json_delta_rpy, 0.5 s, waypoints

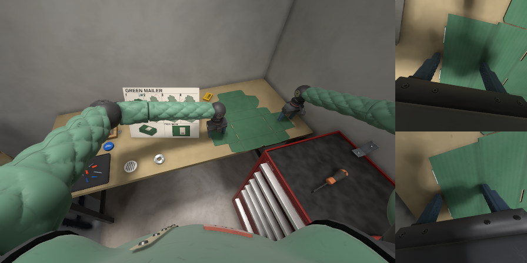R 820 -618 17, -2 6 -100, -23 97 7, 80. L 709 -144 18, 2 -7 -100, 23 -97 8, 80. Base. Head -2 52. Camera 142 -9 789, 61 -2 -79, -4 -100 0

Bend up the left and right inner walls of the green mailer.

{"right": {"position": {"x": 33.1, "y": -3.0, "z": -3.2}, "rotation": {"roll": 0.0, "pitch": -0.3, "yaw": 0.0}}, "left": {"position": {"x": 37.2, "y": -19.3, "z": -3.4}, "rotation": {"roll": 0.0, "pitch": -0.1, "yaw": 0.0}}, "base": {"forward": 0.0, "left": -0.1, "turn_left": 0.0}}
